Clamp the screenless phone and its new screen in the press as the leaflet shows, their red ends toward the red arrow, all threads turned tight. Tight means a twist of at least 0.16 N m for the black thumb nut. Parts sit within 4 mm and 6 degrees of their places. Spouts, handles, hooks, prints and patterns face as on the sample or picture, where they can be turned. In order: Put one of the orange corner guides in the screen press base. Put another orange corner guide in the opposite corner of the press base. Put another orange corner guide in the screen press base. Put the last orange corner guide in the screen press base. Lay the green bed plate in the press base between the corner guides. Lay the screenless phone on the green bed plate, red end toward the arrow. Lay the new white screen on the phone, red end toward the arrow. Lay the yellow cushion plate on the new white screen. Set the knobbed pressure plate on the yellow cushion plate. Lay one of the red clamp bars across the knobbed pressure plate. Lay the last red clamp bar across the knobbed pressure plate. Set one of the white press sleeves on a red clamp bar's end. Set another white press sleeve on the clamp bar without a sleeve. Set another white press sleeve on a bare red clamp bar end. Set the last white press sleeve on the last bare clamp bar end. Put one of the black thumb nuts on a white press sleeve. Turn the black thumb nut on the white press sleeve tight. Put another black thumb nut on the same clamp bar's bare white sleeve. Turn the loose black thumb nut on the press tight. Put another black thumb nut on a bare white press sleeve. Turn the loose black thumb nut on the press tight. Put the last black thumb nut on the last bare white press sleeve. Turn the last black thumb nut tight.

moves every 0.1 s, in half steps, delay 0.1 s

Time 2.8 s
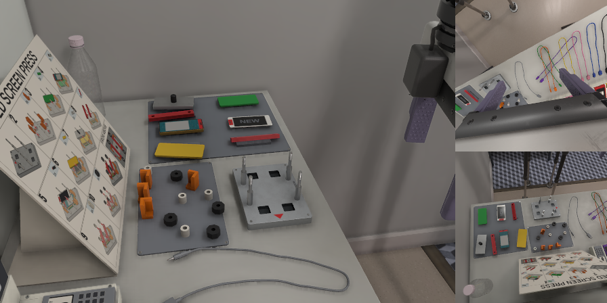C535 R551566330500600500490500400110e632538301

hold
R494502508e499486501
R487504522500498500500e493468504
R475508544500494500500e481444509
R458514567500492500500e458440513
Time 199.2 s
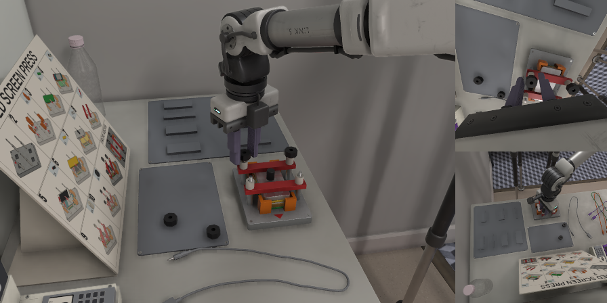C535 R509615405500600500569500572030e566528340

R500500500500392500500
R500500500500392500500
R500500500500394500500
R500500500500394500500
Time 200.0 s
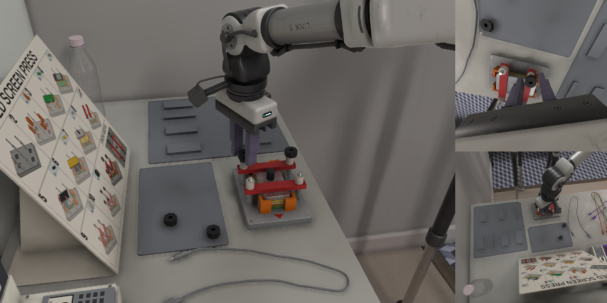C535 R509615405500600501427499569030e566525340

R500500500499394499500
R500500500500392500500
R500500500500400500500
R500500500500436500500
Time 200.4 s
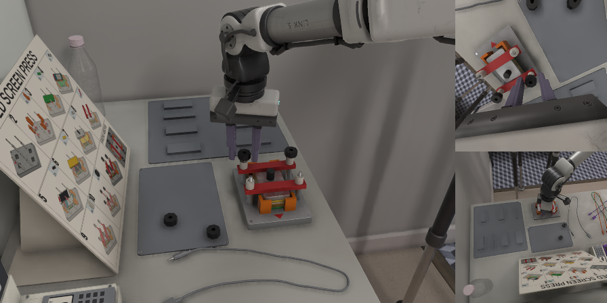C535 R509615405500600500400500498030e566523341

hold
R500500500500496500500
R500500500500500500485
hold
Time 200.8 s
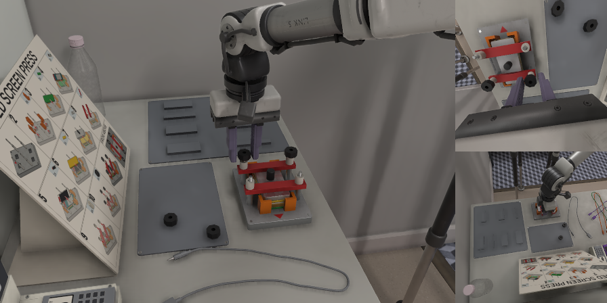C535 R509615405500600500402500478030e566523341

hold
hold
R499500499
hold
R499500499500500500490
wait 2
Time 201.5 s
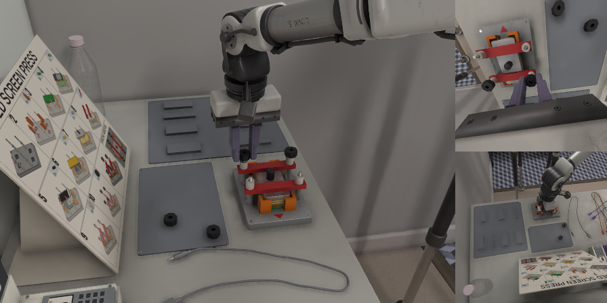C535 R509615405500600500402500479021e566523341

R499500499500546500500
R499500499500594500500
R499500499500614500500
R499500499500614500500
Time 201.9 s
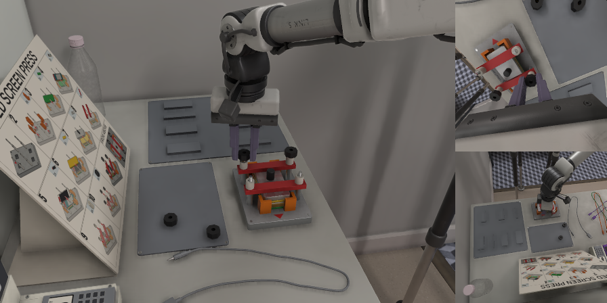C535 R509615405500600500405500531021e566524341

R497500500500614500500
R497500500501616501500
R497500500501616501500
R497500500500616500500
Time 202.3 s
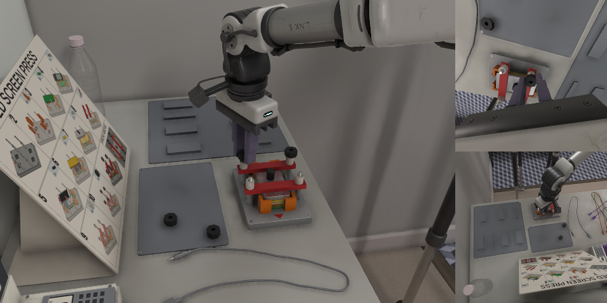C535 R510615405500600500459500591021e566526340

R497500500500616500500e500514497
R497500500501616501500
R497500500501616501500
R496500501500616500500
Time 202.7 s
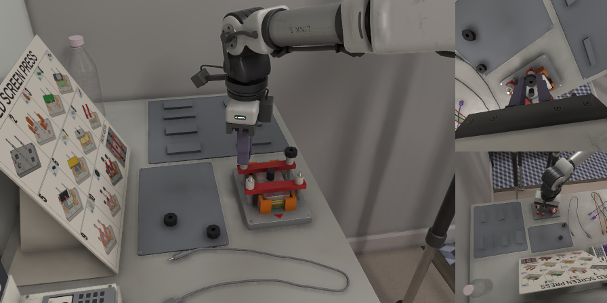C535 R510615405500600500541500591021e567528340

R496500501500616500500
R496500501501616501500
R497500503501616501500
R497500503500616500500
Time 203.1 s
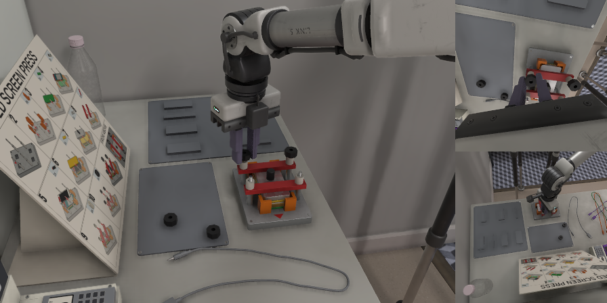C535 R509615405500600500595500531021e567529339

R497500503501616499500
R499500501501616499500
R499500501500616500500
R499500501500616500500
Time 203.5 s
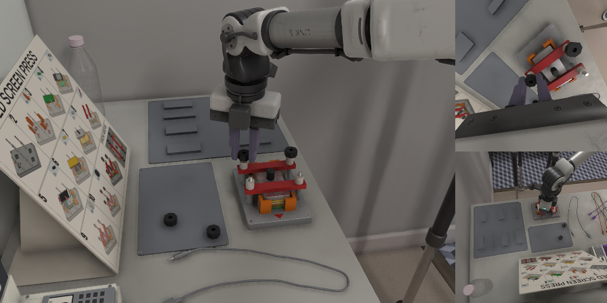C535 R509615405500600500586500450021e567530339

R499500501501614499500
R499500501500614500500
R499500501500614500500
R499500501500614500500
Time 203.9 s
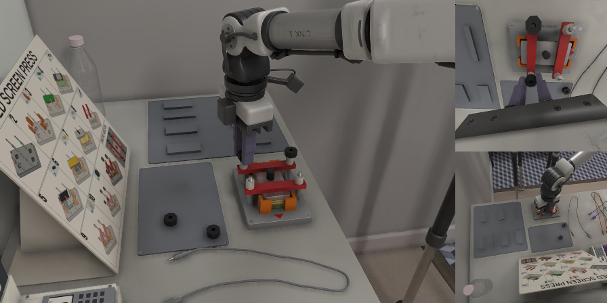C535 R509615405500600500521500402021e567531339

R500500500500614500500e502512496
R500500500500608500510
R500500500500568500509
R500500500500526500500
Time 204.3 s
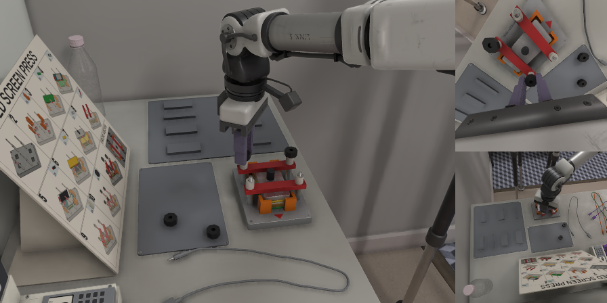C535 R509615405500600500452500412021e567532338

hold
hold
hold
R500500500500492500500
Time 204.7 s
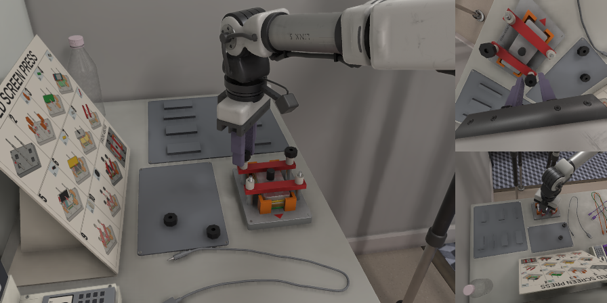C535 R509615405500600500451500413030e567532338

R500500500500456500500
R500500500500416500500
R500500500500396500500
R500500500500394500500
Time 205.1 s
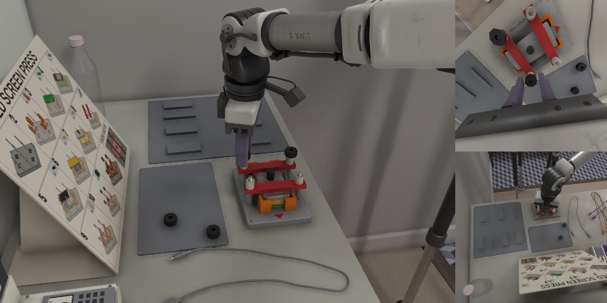C535 R509615405500600500499500400030e567532339

R500500500500394500500
R500500500500392500500
R500500500500392500500
R500500500500394500500
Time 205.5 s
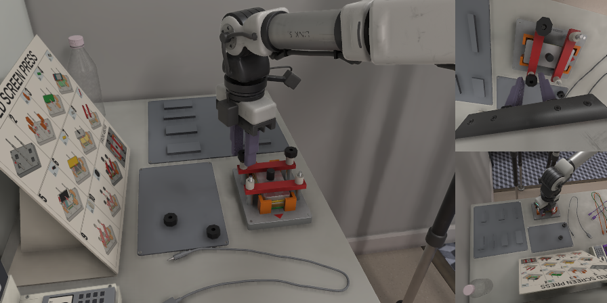C535 R509615405500600500570500429030e567531339

R500500500500394500500
R500500500500392500500
R500500500500392500500
R500500500500392500500
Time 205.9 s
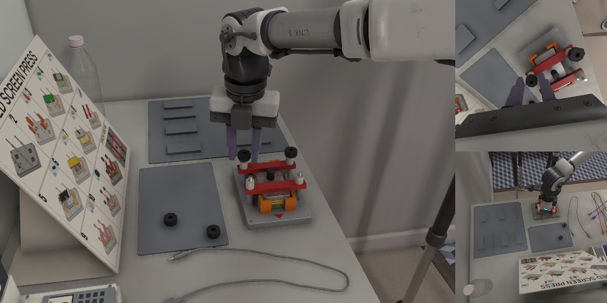C535 R509615405500600500600500499030e566530339

R500500500500394500500
R500500500500394500500
R500500500500392500500e503504497
R500500500500392500500
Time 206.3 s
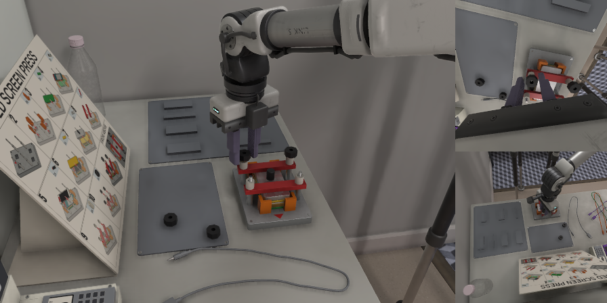C535 R509615405500600500572500570030e566529339

R501500501500394500500
R500500503500394500500
R500500500500392500500
R499500499500392500500
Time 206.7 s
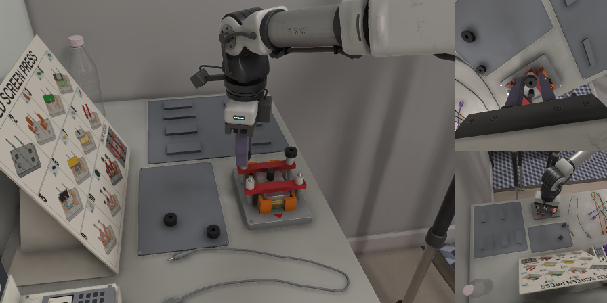C535 R509615405500600501501499600030e566528340

R500500500499392501500
R500500500499394501500
R500500500500394500500
R500500500500392500500
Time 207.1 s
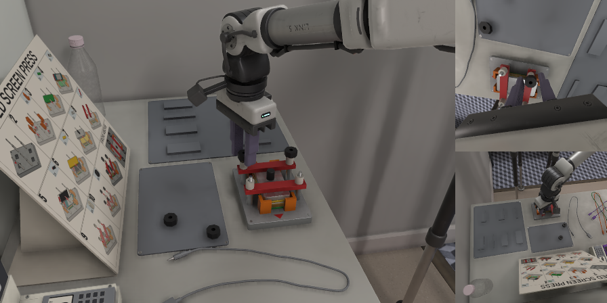C535 R509615405500600500430500572030e566526340

R500500500500392500500
R500500500500392500500
R500500500500394500500
R500500500500400500500e500498500
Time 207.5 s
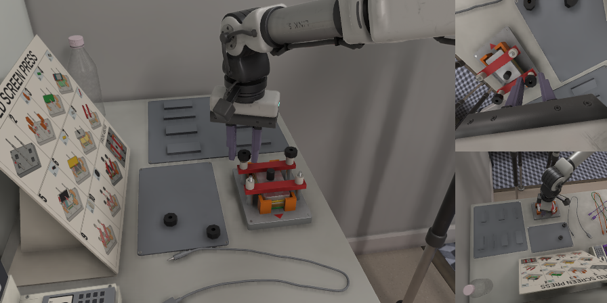C535 R509615405500600500400500501030e566524341

R500500500500436500500
R500500500500476500500
hold
R500500500500500500485
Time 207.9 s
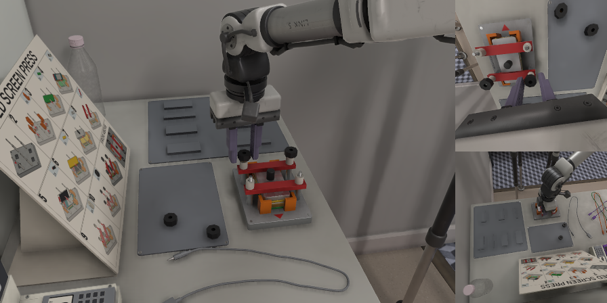C535 R509615405500600500404500473030e566524341

hold
hold
hold
hold
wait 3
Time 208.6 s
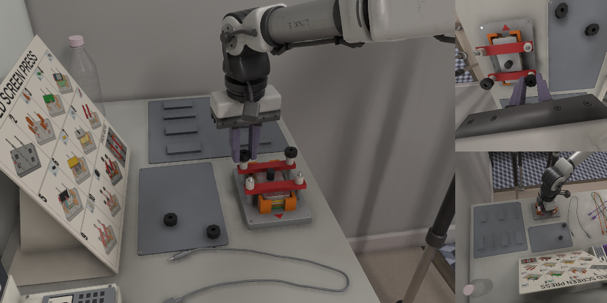C535 R509615405500600500404500473021e566524341

R499500499500546500490
R499500499500594500500
R499500499500614500500
R499500499500614500500
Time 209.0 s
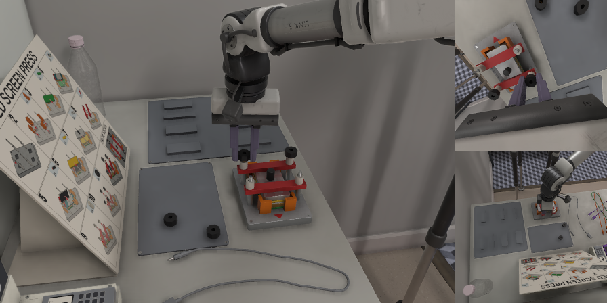C535 R509615405500600500407500536021e566525341

R497500500500614500500
R497500500500616500500
R497500500500616500500
R497500500500616500500
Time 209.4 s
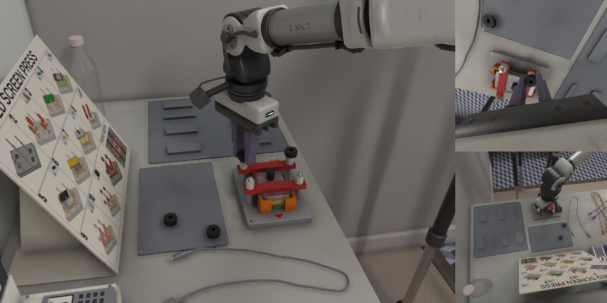C535 R510615405500600500454500589021e566526340

R497500500500616500500
R497500500500614500500
R497500500500614500500e502514496
R497500500500616500500
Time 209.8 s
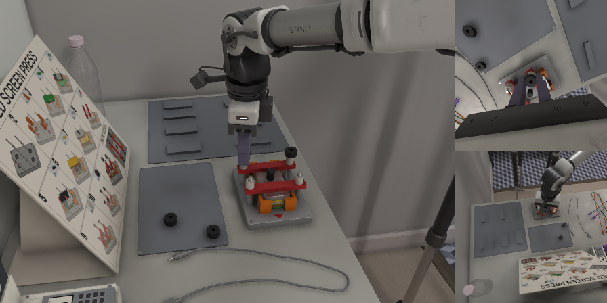C535 R510615405500600500535500594021e567528339

R496500501500616500500
R496500501500616500500
R497500503500616500500
R499500501500616500500
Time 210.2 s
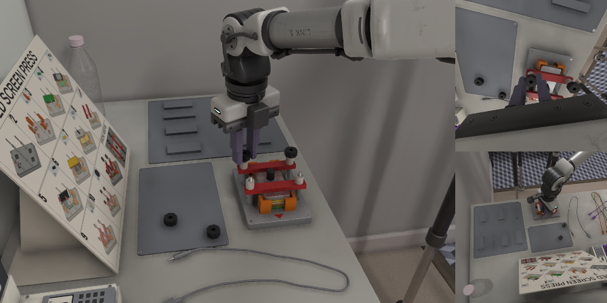C535 R509615405500600500593500536021e567529339

R499500501500616500500
R499500501500614500500
R499500501500614500500
R499500501500614500500
